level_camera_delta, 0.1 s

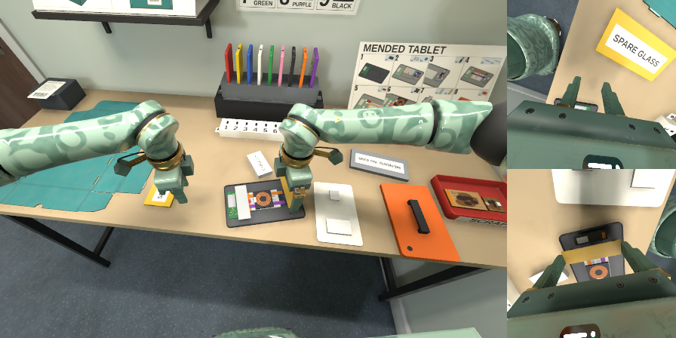R 94 485 320, 0 100 0, 15 0 -99, 103. L -177 465 299, 1 100 1, -14 -1 99, 40. Base. Head -4 52. Camera 535, 0 78 62, 100 0 0

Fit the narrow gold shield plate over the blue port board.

R498502499500500500490 L500500500 B500500500 E500500
